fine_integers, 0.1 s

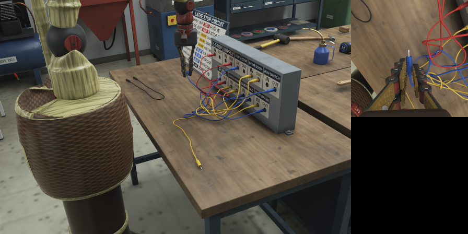R 503 108 184, 0 1 -100, 90 -43 0, 10. Base. Camera -38 -1174 716, 30 83 -47, 92 -38 -7
50279,10840,18354,-26525,-16725,-41,1017,0,0,0

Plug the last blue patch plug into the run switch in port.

51118,9217,19554,-28882,-12255,-43,10,2,-3,1
